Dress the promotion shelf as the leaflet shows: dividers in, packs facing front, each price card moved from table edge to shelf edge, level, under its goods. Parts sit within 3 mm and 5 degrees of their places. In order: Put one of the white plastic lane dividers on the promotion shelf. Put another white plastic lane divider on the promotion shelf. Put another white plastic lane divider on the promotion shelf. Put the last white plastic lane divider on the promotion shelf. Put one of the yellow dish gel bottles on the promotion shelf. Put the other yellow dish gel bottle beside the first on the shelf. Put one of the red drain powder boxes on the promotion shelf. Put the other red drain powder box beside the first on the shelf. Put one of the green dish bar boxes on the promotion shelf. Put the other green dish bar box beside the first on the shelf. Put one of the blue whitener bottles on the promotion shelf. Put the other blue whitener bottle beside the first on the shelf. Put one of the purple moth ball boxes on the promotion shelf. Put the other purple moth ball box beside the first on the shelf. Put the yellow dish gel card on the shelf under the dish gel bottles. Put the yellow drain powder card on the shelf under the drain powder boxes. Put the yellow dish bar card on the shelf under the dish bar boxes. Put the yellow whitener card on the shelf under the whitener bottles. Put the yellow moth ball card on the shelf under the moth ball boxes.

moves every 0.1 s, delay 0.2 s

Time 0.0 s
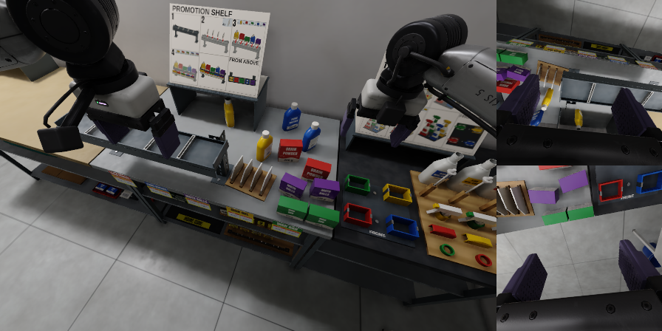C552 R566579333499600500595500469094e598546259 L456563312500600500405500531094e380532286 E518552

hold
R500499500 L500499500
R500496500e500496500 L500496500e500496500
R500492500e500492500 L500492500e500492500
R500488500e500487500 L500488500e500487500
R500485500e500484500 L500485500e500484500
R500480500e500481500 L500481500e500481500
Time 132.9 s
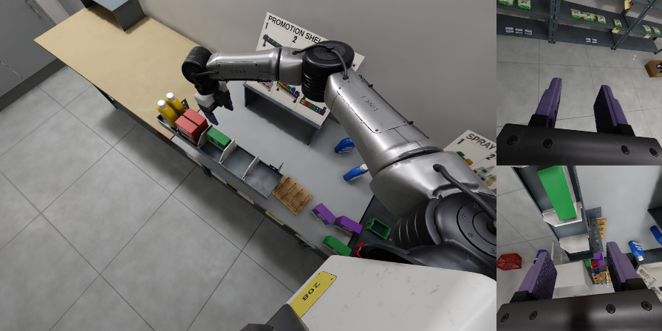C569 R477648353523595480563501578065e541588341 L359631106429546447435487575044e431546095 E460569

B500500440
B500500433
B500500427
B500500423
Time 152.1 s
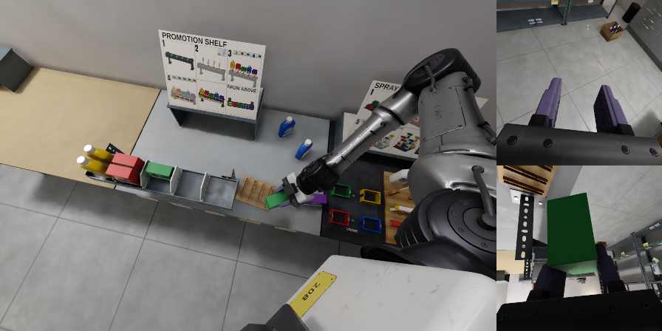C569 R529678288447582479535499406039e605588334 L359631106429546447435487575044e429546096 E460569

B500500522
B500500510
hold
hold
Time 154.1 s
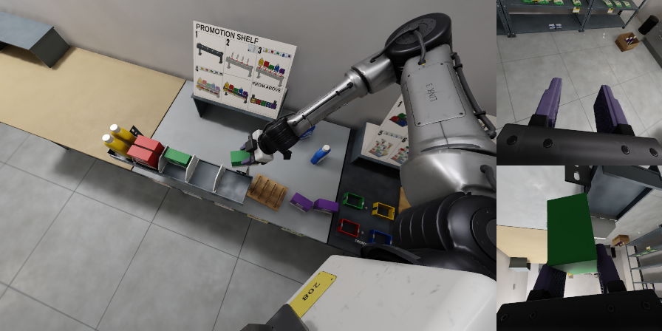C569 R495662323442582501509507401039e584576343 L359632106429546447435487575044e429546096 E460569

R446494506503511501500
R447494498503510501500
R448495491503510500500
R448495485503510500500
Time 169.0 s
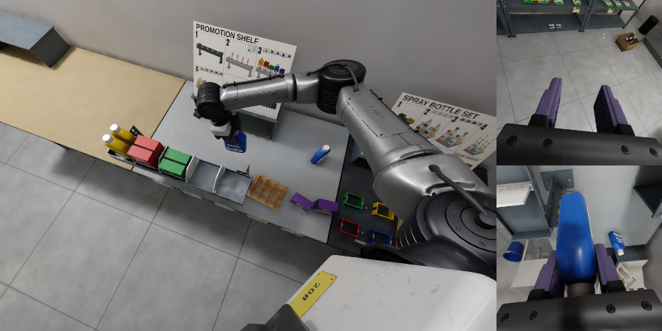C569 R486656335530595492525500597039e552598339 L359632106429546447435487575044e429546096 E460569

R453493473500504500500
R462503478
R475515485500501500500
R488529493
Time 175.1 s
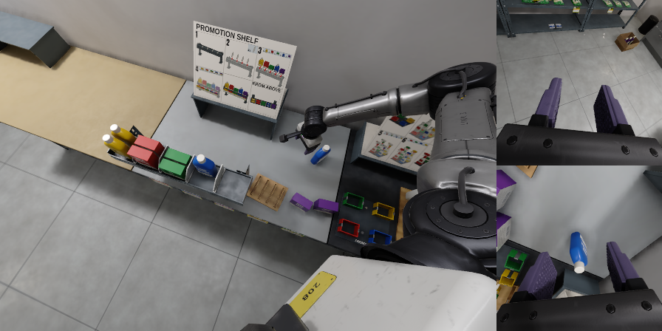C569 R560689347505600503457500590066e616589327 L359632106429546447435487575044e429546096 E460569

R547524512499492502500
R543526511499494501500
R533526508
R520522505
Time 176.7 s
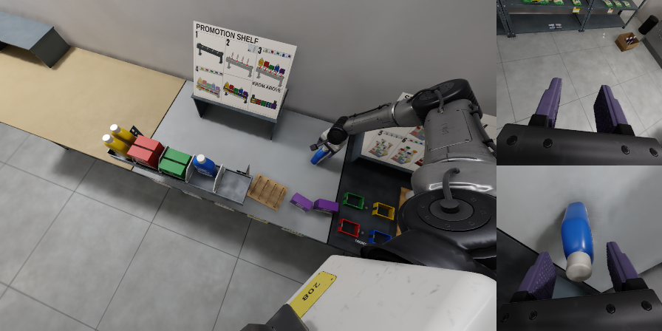C569 R591718355500600500442500581066e614598324 L359631106429546447435487575044e429546096 E460569

R500512500
R500507500
hold
hold
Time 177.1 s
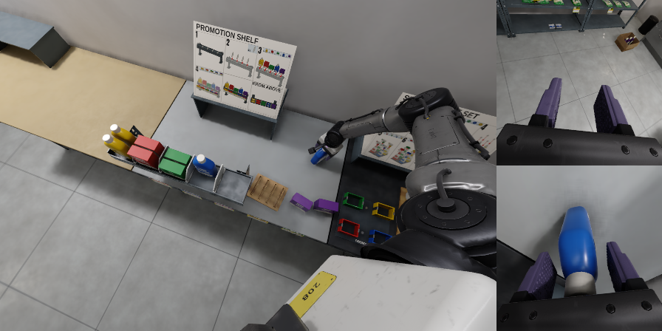C569 R591725354500600500442500581066e611605324 L359631106429546447435487575044e429546096 E460569

hold
R500500500500500500460
R500500500500500500460
R500500500500500500460
hold
R500500500500500500460
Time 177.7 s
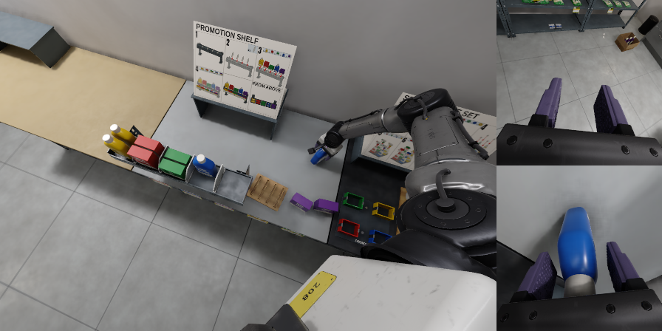C569 R591725355500600500442500581062e610605324 L359631106429546447435487575044e429546096 E460569

R500500500500500500460
R500500500500500500460
hold
R500498500
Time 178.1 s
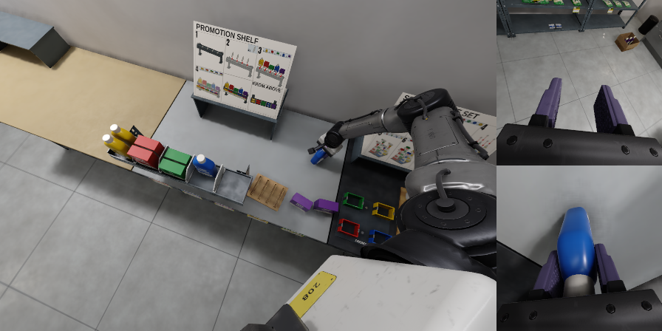C569 R591725355500600500442500581039e610605324 L359631106429546447435487575044e429546096 E460569

R500490500
R499478500
R496462500500499500500
R491451498499497500500
R485447495499493500500
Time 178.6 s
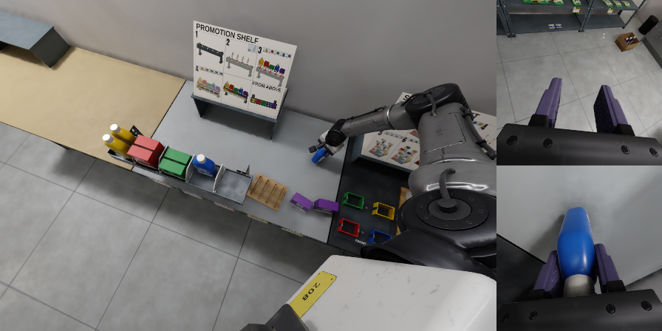C569 R591721354500600500442500581039e613602324 L359631106429546447435487575044e429546096 E460569

R479448492500489500500
R474452490500485500500
R471455490499482500500
R469460489499480500500
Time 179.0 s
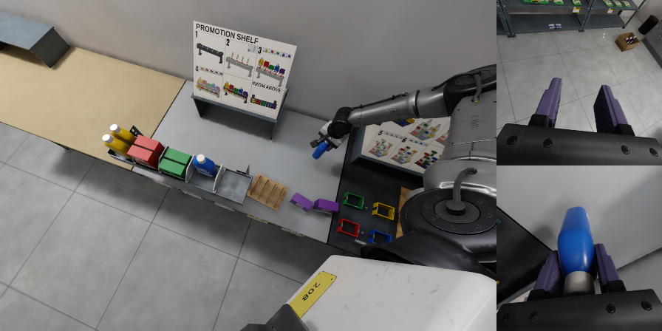C569 R585700352501600500434501575039e622587323 L359631106429546447435487575044e429546096 E460569

R468464489499480500500
R467468488499480499500
R465469488500480499500
R463471486500480499500
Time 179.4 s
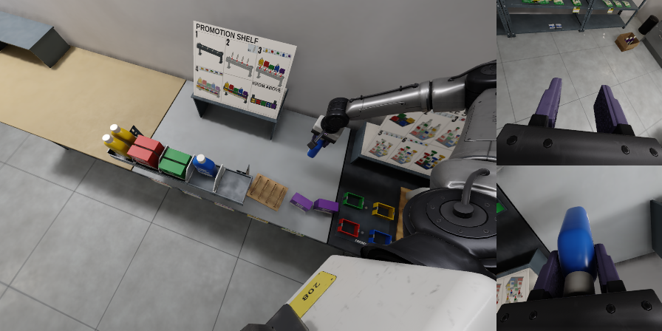C569 R571681347501600499414502551039e625580322 L359631106429546447435487575044e429546096 E460569

R463473486500480499500
R462474486499480500500e485502511
R461475486499480500500
R460477486500481499500
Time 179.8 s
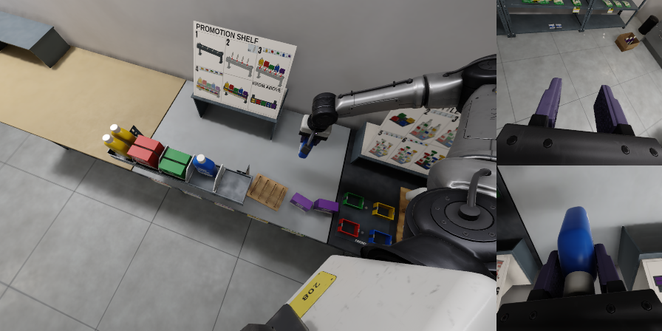C569 R557670342503600500404503527039e622580324 L359631106429546447435487575044e429546096 E460569

R460479485500481499500
R459479485500480499500
R458479485500480499500
R458481485500481500500
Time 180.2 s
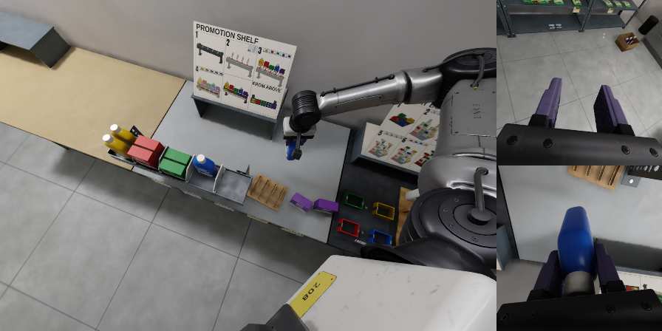C569 R541661335505600500400505499039e614583330 L359632106429546447435487575044e429546096 E460569

R458482485500481500500e461503517
R458482485501480499500e459504516
R457482485501480499500e456505514
R457483484500481500500e455502512
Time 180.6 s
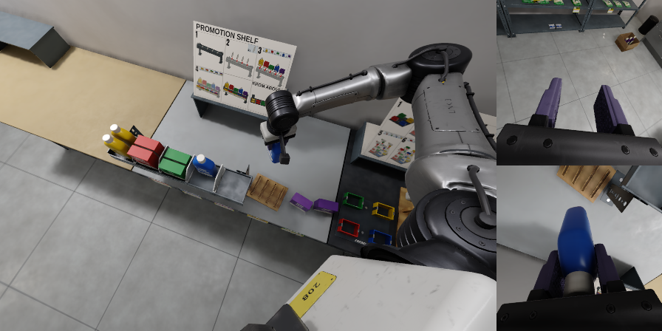C569 R523653329505600501405505470039e599586337 L359632106429546447435487575044e429546096 E460569

R458483485500481500500
R458482485501480499500
R457482484501480499500
R457482484501481500500
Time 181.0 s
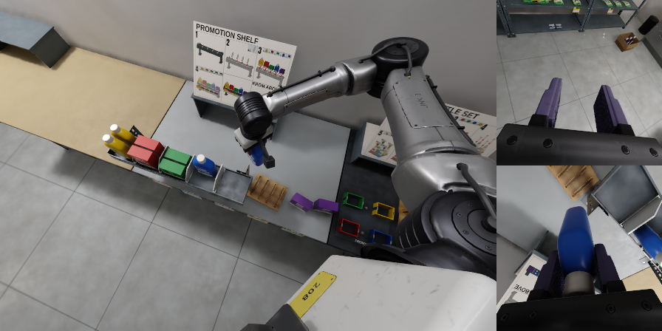C569 R503644321506600504420507441039e580587342 L359632106429546447435487575044e429546096 E460569

R458482485501481500500
R457482485501480500500
R455482484501480500500
R452484482501482500500
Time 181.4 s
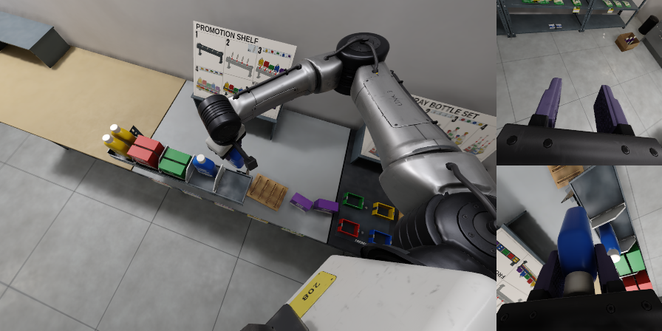C569 R487638316505600507437508423039e560585343 L359632106429546447435487575044e429546096 E460569

R450487482500485500500
R451495483500489500500
R457506485501493500500
R472523491
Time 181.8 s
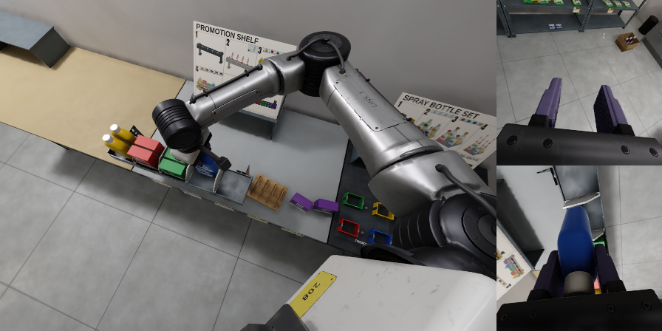C569 R464631307503600508462509408039e539583340 L359631106429546447435487575044e429546096 E460569

R486538497
R497550502
R501555503
R502554503e502524493
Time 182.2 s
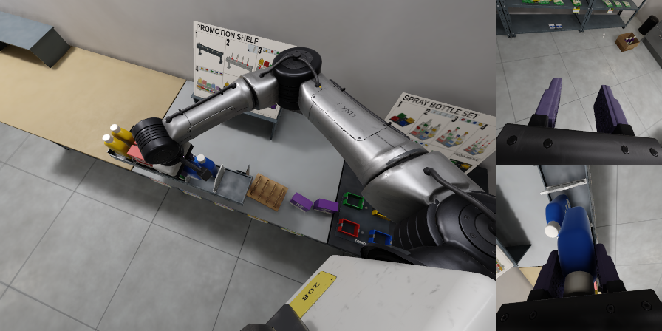C569 R453643304503599510466510407039e526587335 L359632106429546447435487575044e429546096 E460569

R502549503500500500500
R502538503
R502526502
R501513502
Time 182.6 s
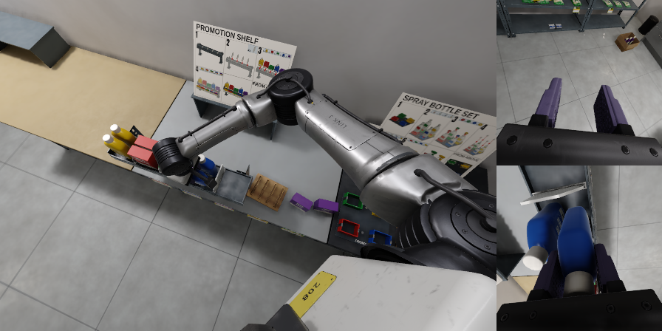C569 R454664305503600509466510406039e526598331 L359632106429546447435487575044e429546096 E460569

hold
hold
R501499500
hold
R501498500499500499500
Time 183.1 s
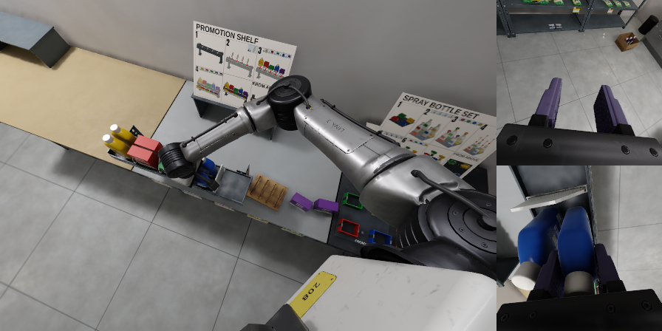C569 R454669305503600509466510407039e526602330 L359632106429546447435487575044e429546096 E460569

R501498500498501498500
R500500501
R500503501
R501505501
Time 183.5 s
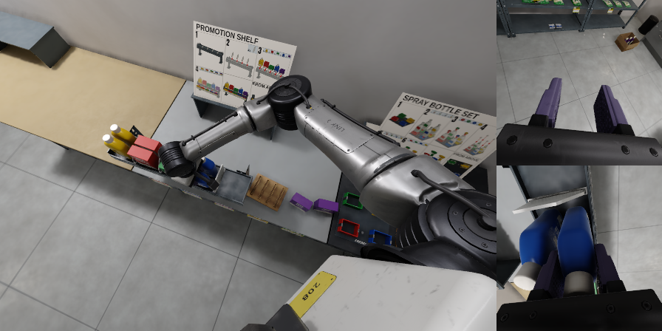C569 R454669306505600508465509407039e526602330 L359632106429546447435487575044e429546096 E460569

R501505501
R500505501
R500505501
R500505501
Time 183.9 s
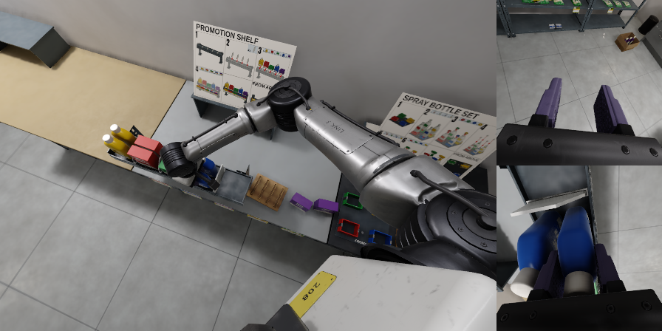C569 R455672306505600508465509407039e526603330 L359632106429546447435487575044e429546096 E460569

R500503501
hold
hold
R500500500500500500510
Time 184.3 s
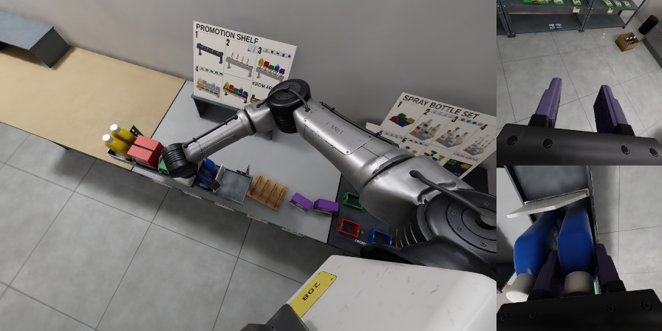C569 R455673306505600508465509407039e526604329 L359632106429546447435487575044e429546096 E460569

R500500500500500500505
hold
hold
hold
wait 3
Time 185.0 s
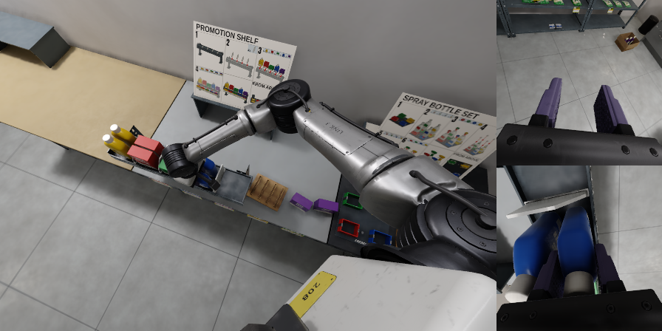C569 R455674306505600508465509407039e526604329 L359632106429546447435487575044e429546096 E460569

hold
R501498500
R501494500
R500490500
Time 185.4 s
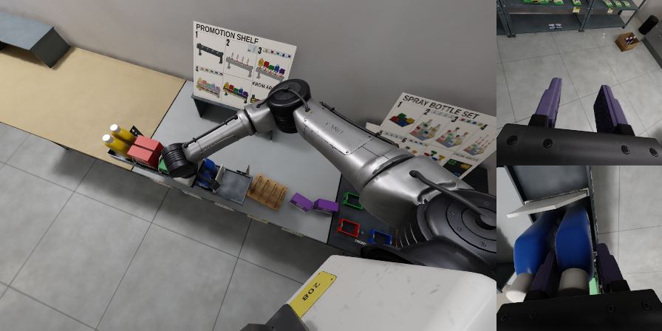C569 R455673306505600508465509407044e526604329 L359632106429546447435487575044e429546096 E460569

R499489500
R500489500
R500490500
R500490500
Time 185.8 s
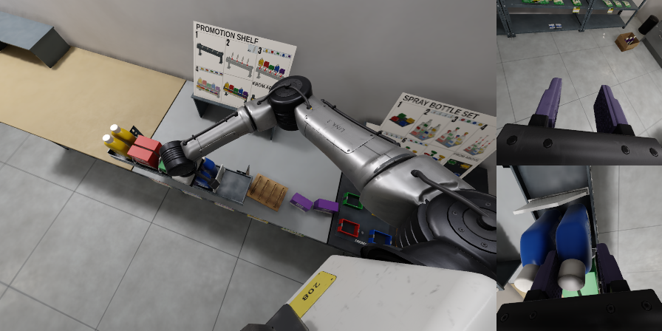C569 R455670306505600508465509407044e527602330 L359632106429546447435487575044e429546096 E460569

R500490500
R500490500
R500489500
R500488500
